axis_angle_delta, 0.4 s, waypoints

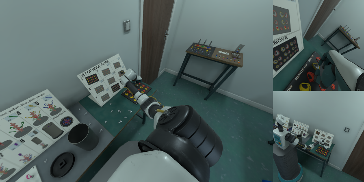R 494 -562 37, 0 0 -100, 18 -98 0, 4, tips 18 33 106, 18 62 108, 6 43 73, -10 41 65, -22 40 58. Base. Head -48 47. Camera 49 -65 663, 45 -51 -74, -75 -66 0

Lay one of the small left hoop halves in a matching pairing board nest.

position: 0.5 8.5 0.9; rotation: 0.00 -0.01 1.00 28.9; gripper: 0.4; index: 0.0 0.0 0.0; middle: 0.0 0.0 0.1; ring: 0.0 0.0 0.1; little: 0.1 -0.1 0.2
base: 0.0 0.0 0.0
